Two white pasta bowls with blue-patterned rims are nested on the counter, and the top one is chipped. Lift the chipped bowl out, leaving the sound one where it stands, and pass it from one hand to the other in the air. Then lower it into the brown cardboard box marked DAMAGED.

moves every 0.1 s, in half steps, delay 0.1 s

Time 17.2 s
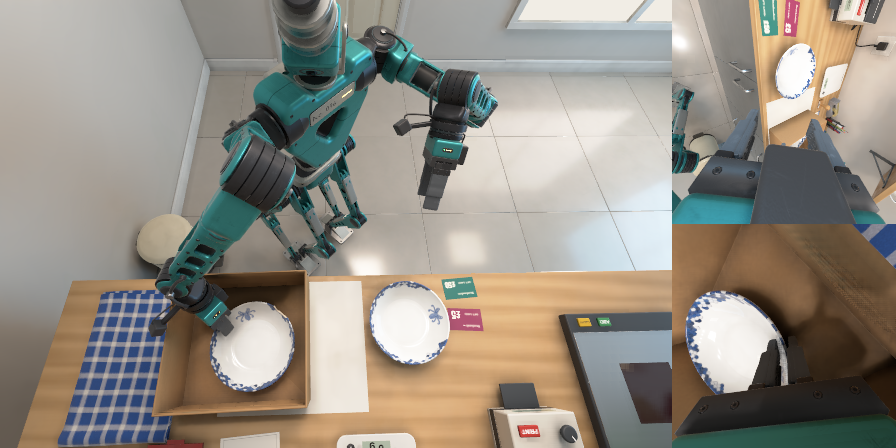C565 R438692270517593467420532550014e474588311 L550640329489577437488436424070e593647404

hold
hold
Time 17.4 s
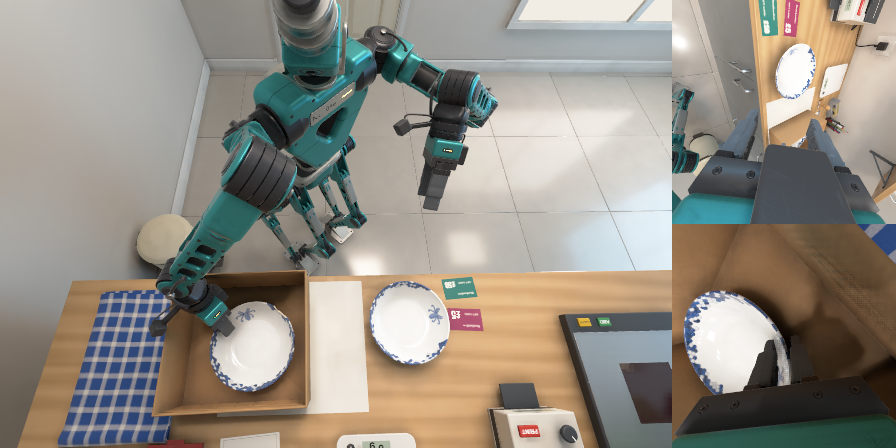C565 R438693270516593468420531550026e475589311 L550640329489577437488436424070e593647404

hold
R497498501
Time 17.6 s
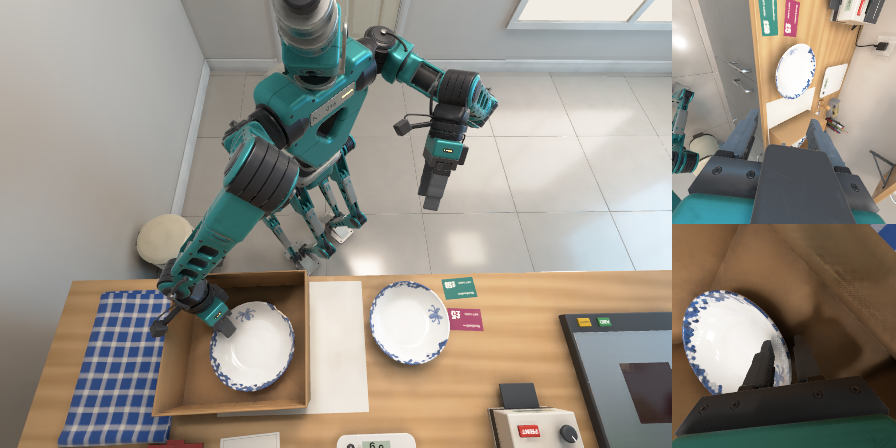C565 R438693270516594468419531550029e475589311 L550640329489577437488436424070e593647404

R495480507
R495460513
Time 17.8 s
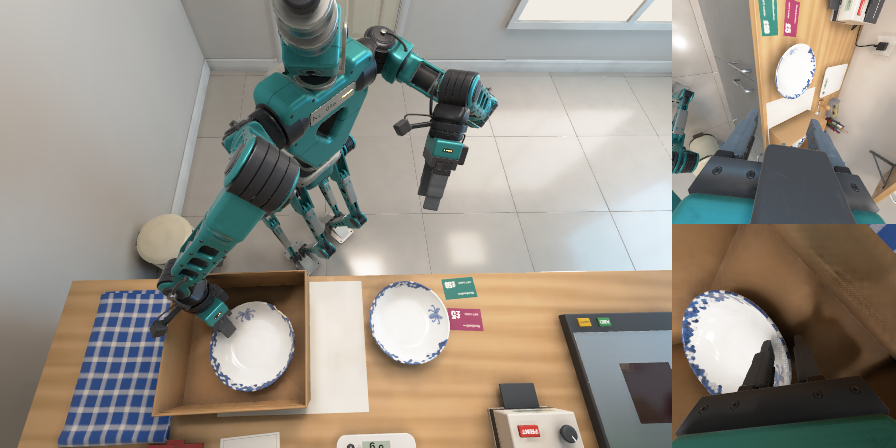C565 R438692270515594469419530551029e476589311 L550640329489577437488436424070e593647404

R494444515e510470534
R496436511
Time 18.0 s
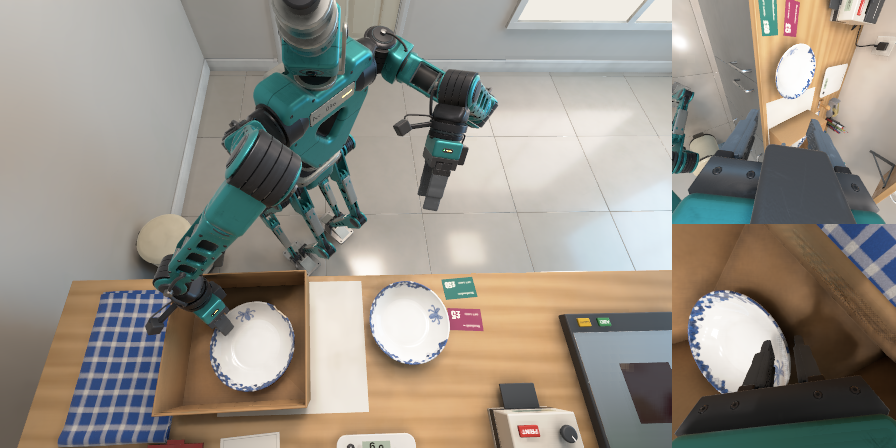C565 R437688271515594468419530551029e477587313 L550640329489577437488436424070e593647404

R498420506
R499406502500500500540
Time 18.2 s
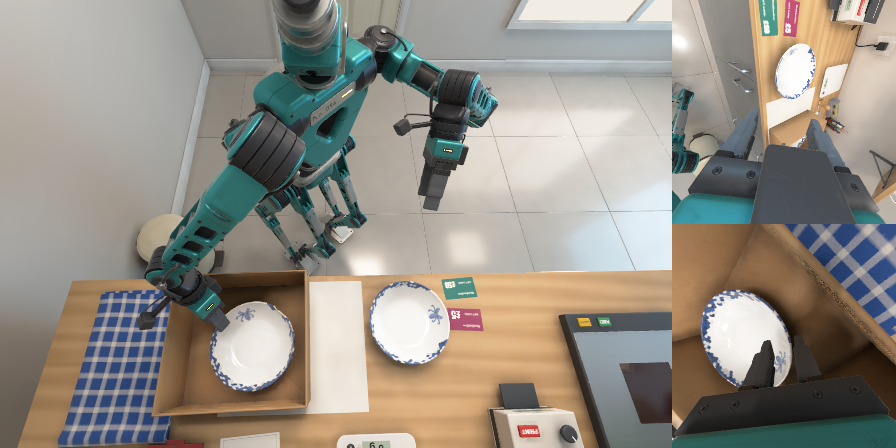C565 R436681273515594468419530551029e478583318 L550640329489577437488436424070e593647404

R501400509
R504404521
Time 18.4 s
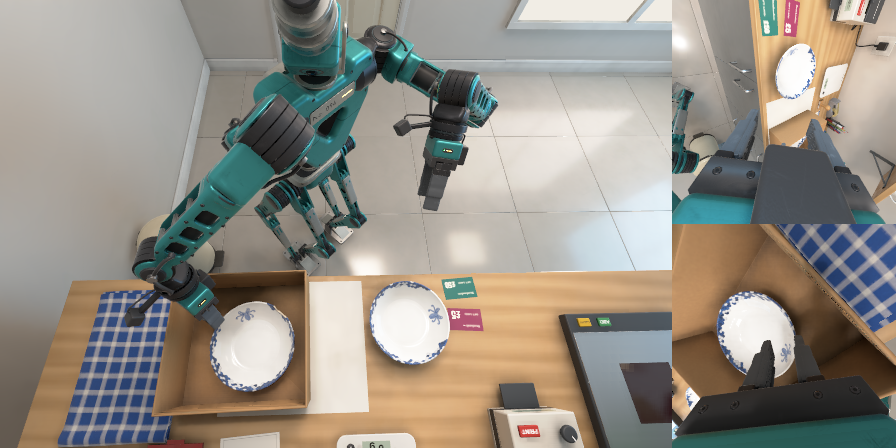C565 R436671273515594468419530551029e481580323 L550640329489577437488436424070e593647404

R509414538
R510428549
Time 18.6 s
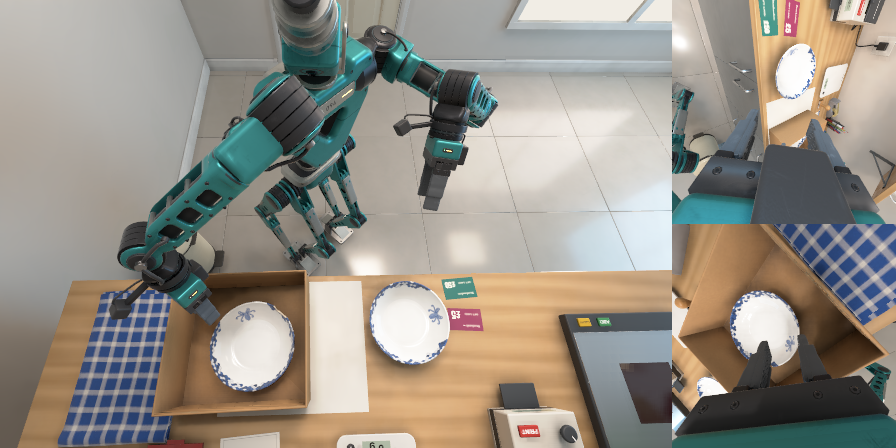C565 R437660275515594468419530551043e485578330 L550640329489577437488436424070e593647404

R508448546
R506468533
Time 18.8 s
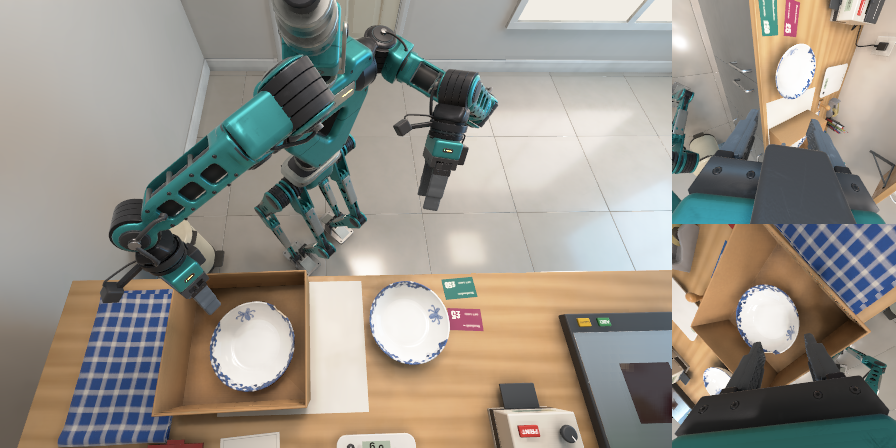C565 R438650282515594468419530551065e489576339 L550640329489577437488436424070e593647404

R505486515
hold
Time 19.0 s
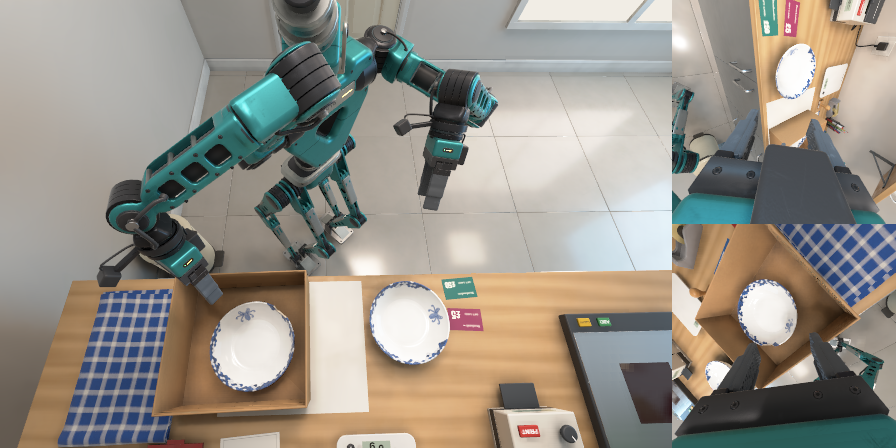C565 R439647285515594468419530551069e490576341 L550640329489577437488436424070e593647404

R500500500
hold
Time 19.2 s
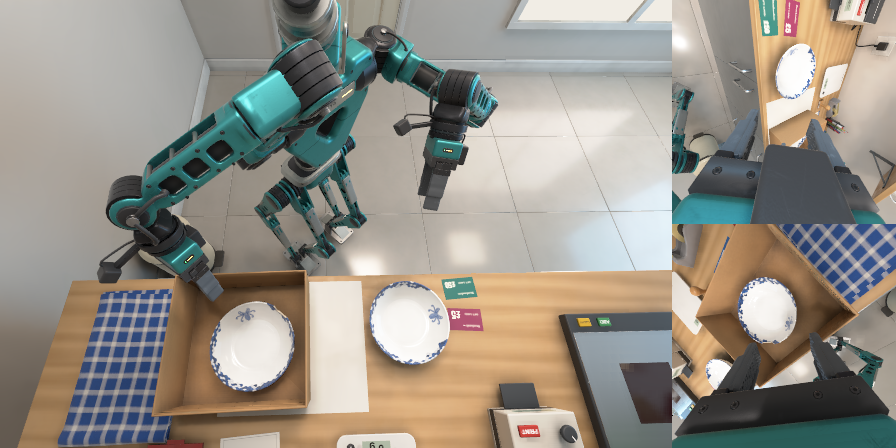C565 R439647285515594468419530551069e490576341 L550640329489577437488436424070e593647404

hold
hold
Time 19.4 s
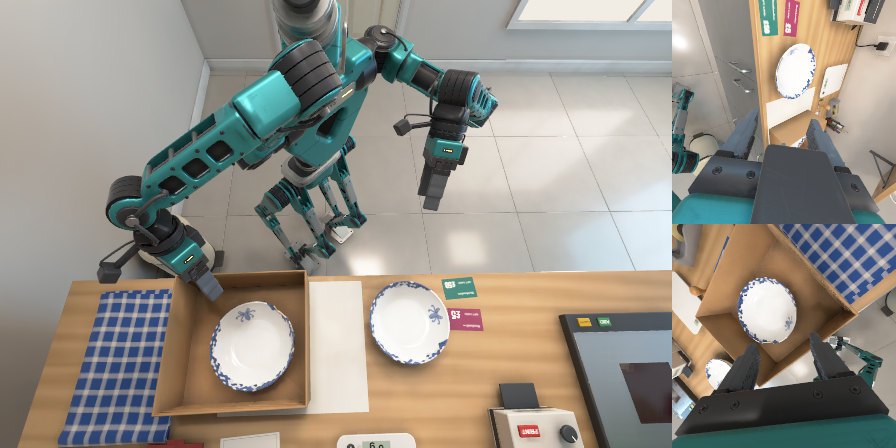C565 R439647285515594468419530551069e490576341 L550640329489577437488436424070e593647404

hold
hold
